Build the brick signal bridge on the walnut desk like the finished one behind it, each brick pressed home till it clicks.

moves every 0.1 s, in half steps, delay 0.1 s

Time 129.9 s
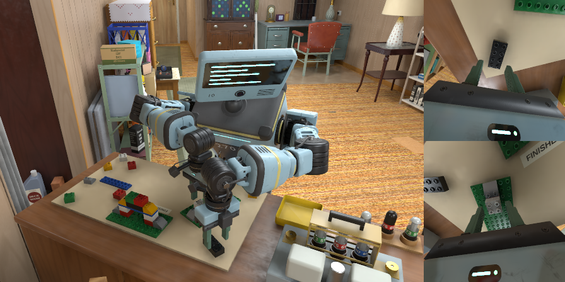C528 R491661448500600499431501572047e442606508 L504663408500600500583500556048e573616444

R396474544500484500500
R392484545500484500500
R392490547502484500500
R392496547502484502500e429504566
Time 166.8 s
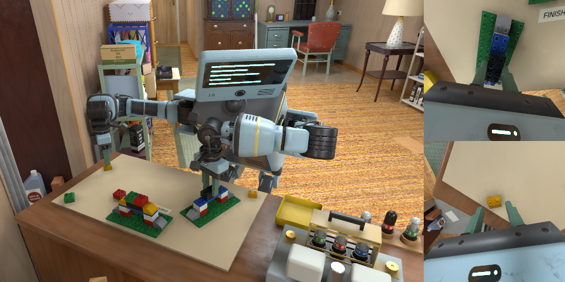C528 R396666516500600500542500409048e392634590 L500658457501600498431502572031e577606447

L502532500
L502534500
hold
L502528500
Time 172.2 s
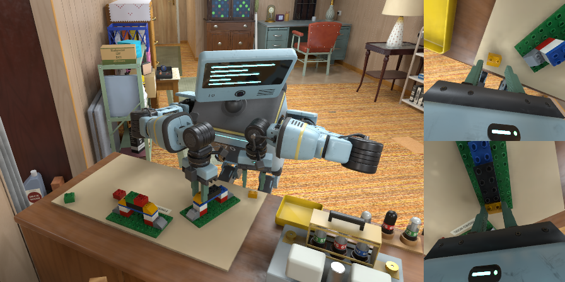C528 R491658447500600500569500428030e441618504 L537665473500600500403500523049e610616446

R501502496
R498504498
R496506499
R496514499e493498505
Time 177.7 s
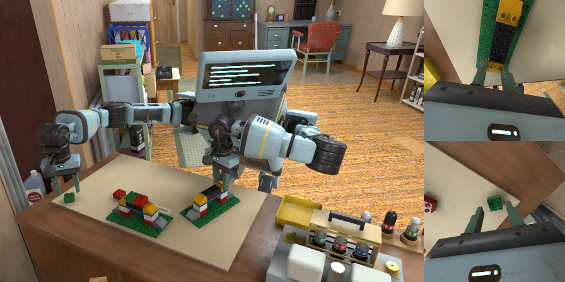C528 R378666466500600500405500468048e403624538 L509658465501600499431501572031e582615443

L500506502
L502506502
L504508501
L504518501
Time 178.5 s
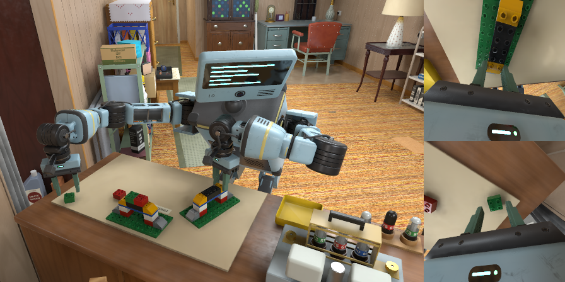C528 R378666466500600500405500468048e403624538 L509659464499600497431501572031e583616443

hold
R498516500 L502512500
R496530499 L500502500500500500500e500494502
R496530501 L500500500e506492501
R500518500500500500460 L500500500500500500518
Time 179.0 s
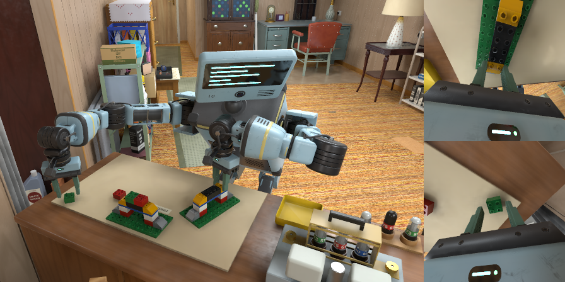C528 R378669466500600500405500468048e402625538 L509659464499600497431501572031e583615443

R500510500500500500460
R500506500500500500460
R500500500500500500469
R502496500 L500496500
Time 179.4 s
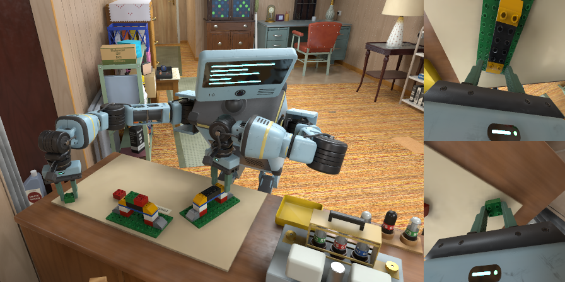C528 R378672466500600500405500468030e402626539 L509659464499600497431501572049e583615443

R508480499500502502500 L500478500
R523462498500506502500 L507458497
R558452494500516500500 L530436489
R591450490500524500500 L557424478502500500540
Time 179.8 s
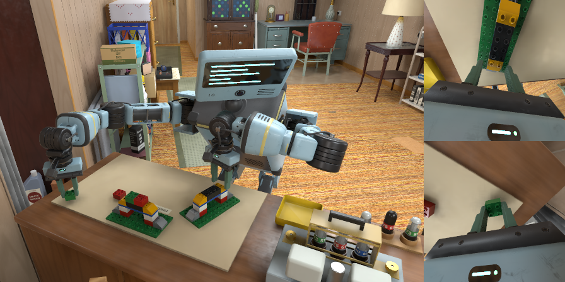C528 R380668466499600500404499470030e402624539 L509654464499600497431501572049e583613444

R612452490500528500500 L579424470502500500540
R616460488500530498500 L590430465502500500540e583484513
R616466488500532498500 L594438462502500498540e586486518
R618468489500534498500 L597444461500500498533
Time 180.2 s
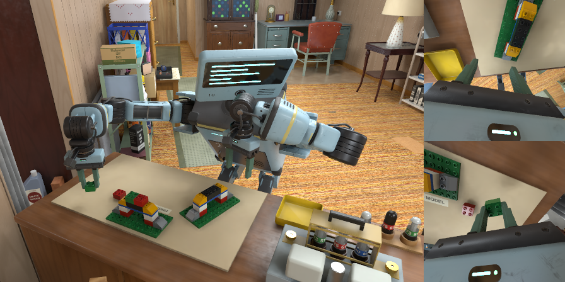C528 R399659464499600500401499487030e403619539 L522640459499600498431500572070e598608446

R620470487500534500500e525474474 L594454464500500498500
R618474487500532500500e530474469 L585468469
R618476487500532498500e535474466 L562490475
R618480489500534498500 L537506484500500498500
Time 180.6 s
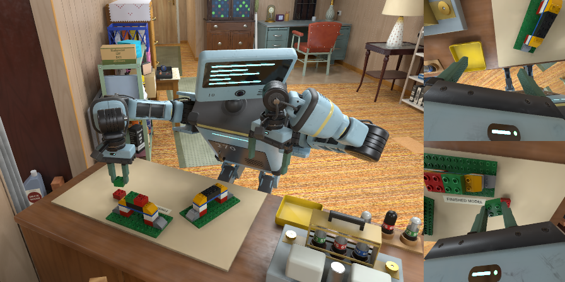C528 R426652461499600500401499512030e409614533 L543628451499600499431500572110e615608450

R620480487500534500500 L516508493
R620484487500532500500
R620484487500532498500
R620488487500534498500
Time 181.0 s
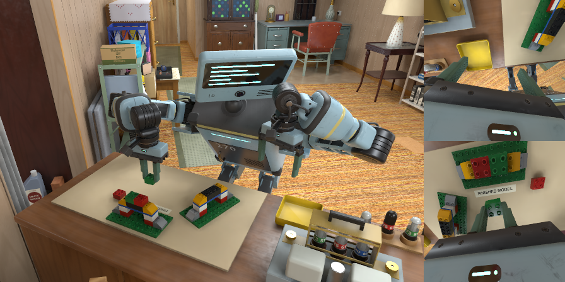C528 R455647457499600500408499539030e419609523 L550629448500600500431500572110e619610451

R620492487500534500500
R620498487500532500500e574478461
R612510488500530498500
R599522490500528498500
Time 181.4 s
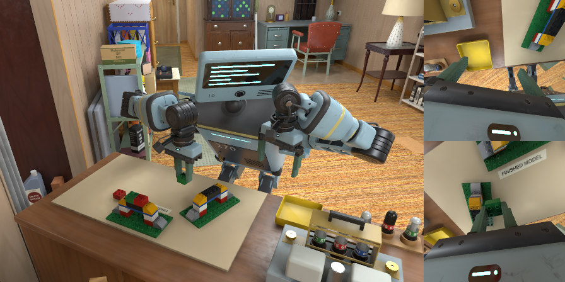C528 R482645454499600500421499561030e434604513 L550629448500600500431500572110e619610451

R566530494500518500500
R531530497498508500500
R508520499
R500508500
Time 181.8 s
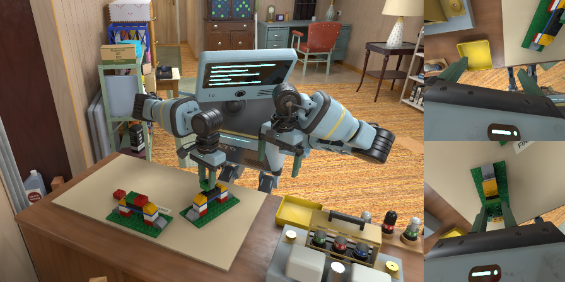C528 R497650453500600500430500571030e444605508 L550629448500600500431500572110e619610451

hold
hold
R498508498500502500500
R496514497
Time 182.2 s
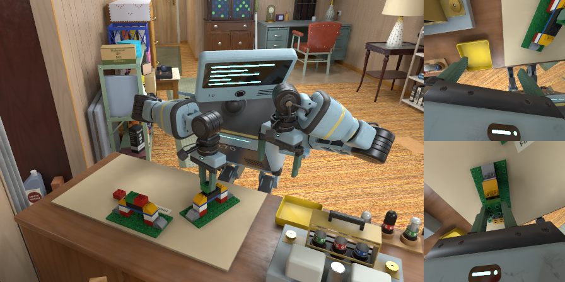C528 R497652453500600499430500572030e444605508 L550629448500600500431500572110e619610451

R500512500 L500500500
R504504501
R504504499
R501504496
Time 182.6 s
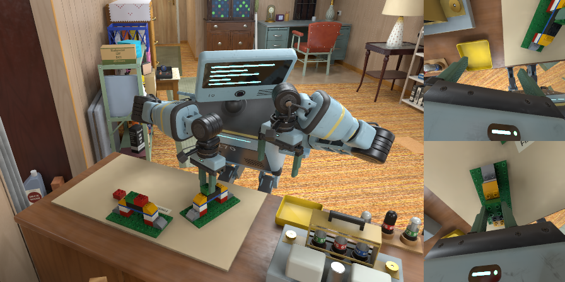C528 R497653452500600499431500572030e443606508 L550629448500600500431500572110e619610451

R498504498
R496506499
R496516499
R498526500
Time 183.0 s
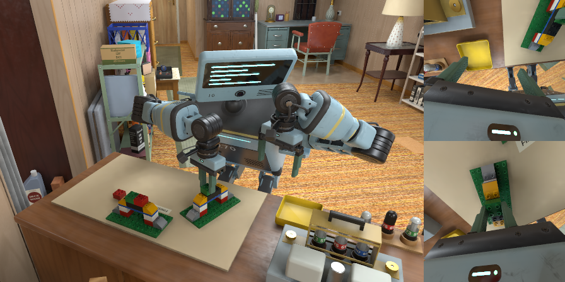C528 R497654452500600499431501572030e443606507 L550628448500600500431500572110e619610451

R498524500
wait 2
R498510500
R500502500500500500517
R500500500
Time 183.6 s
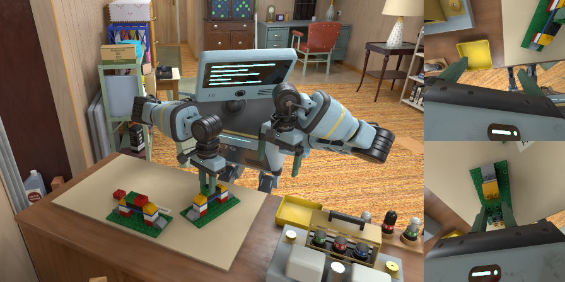C528 R497654452500600499431501572030e443607507 L550629448500600500431500572110e619610451

hold
hold
R500494500
R498478500
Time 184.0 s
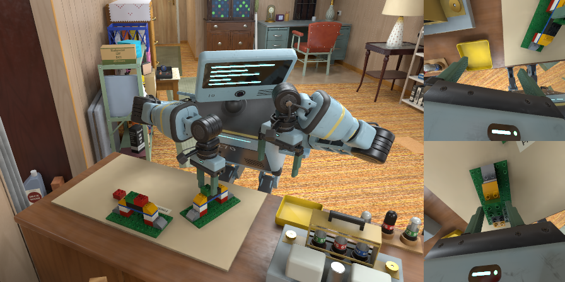C528 R497654452501600499431501572047e443607507 L550628448500600500431500572110e619610451

R491460503500494500500
R457458511500470500500
R420470518500444500500
R400488523500430500500
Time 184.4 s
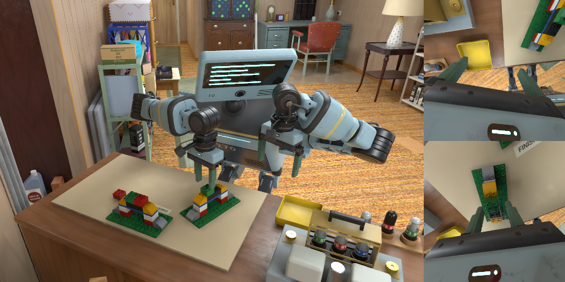C528 R493647453500600499424501565047e441604510 L550628448500600500431500572110e619610451

R396502524500426502500
R396508524500426502500e427522544
R398514524502426502500e433522547
R398518524502426502500e437528547
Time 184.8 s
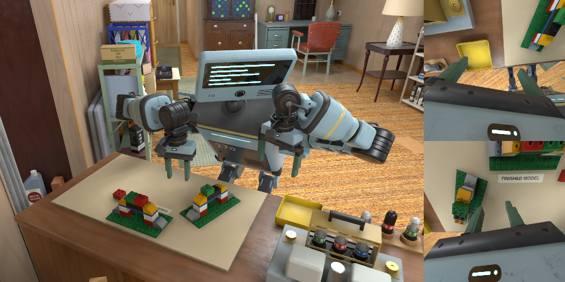C528 R471647458501600499401501516047e424608518 L550629448500600500431500572110e619610451

R398520524500426500500e441532546
R398522524500426500500e444530551
R398524524500426502500
R398530522500426502500
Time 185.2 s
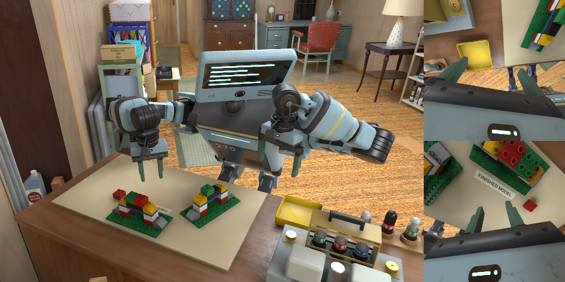C528 R449651464501600500408501462047e411615529 L550628448500600500431500572110e619610451

R400534523502428502500
R409538520502434502500 L500500500
R421542518500442500500
R447542513500460500500
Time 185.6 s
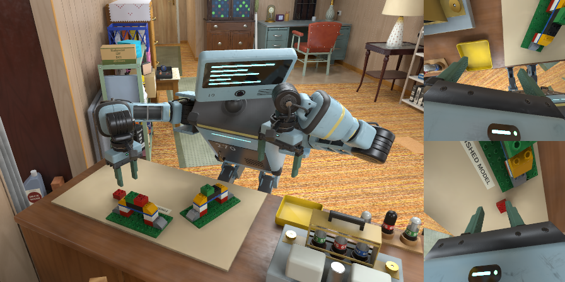C528 R427658469500600500440500420047e402622540 L550629448500600500431500572110e619610451

R475536506500480500500
R494520501
R498506500500498500500
hold
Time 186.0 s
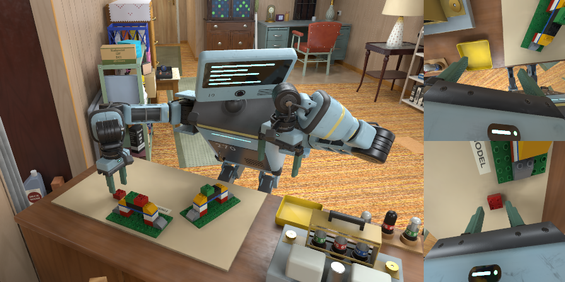C528 R420666471500600500457500410047e399627544 L550628448500600500431500572110e619610451

R500500500
R500502498
R503516496
R503530494500500502500
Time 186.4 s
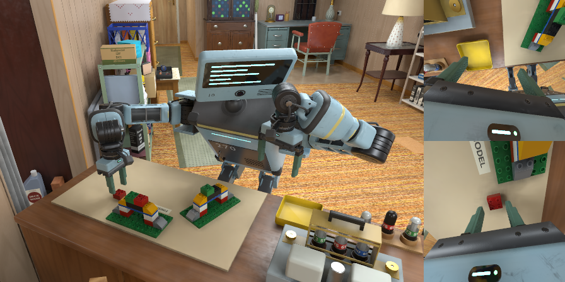C528 R419666471500600500457500410047e399627544 L550628448500600500431500572110e619610451

R501530496e500504498
R500522498500500500460
R500510500500500500460
R500504500500500500460
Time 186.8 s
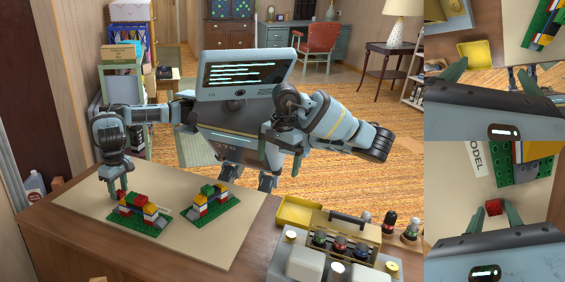C528 R420672470500600500457500410038e399628544 L550628448500600500431500572110e619610451

R500500500500500500469
R502498500
R506480499500498500500
R519460497500492500500
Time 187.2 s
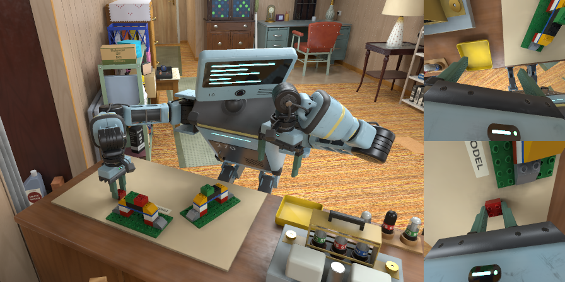C528 R420672470500600500457500410030e399628544 L550629448500600500431500572110e619610451

R552448495500478500500
R583446491500466500500
R602450488502460500500
R608454487500456500500
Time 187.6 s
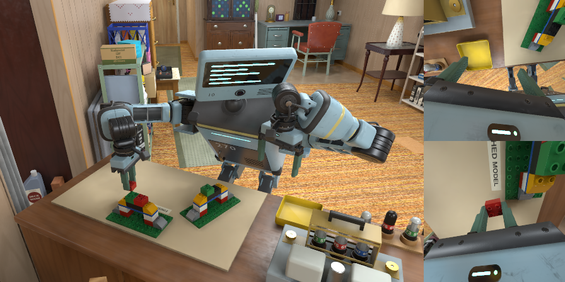C528 R433660468500600500475500403030e402624539 L550628448500600500431500572110e619610451

R610460487500454500500e545470445
R610462487500454500500e548466446
R612468486500454500500e555454453
R614470486500454498500e564454451
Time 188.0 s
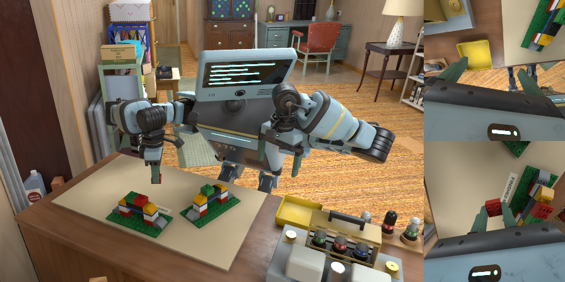C528 R458652465499600500510500400030e412617527 L550628448500600500431500572110e619610451

R614472486500454498500
R614476486500454500500
R614482486500454500500
R614486486500454500500
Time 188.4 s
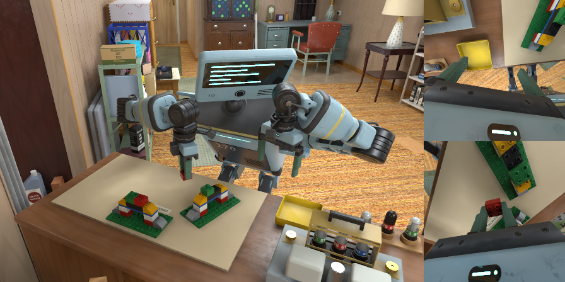C528 R483646462499600500544500410030e427610515 L550628448500600500431500572110e619610451

R606500487500456500500
R589516490500462498500
R552530493500478498500
R517534497
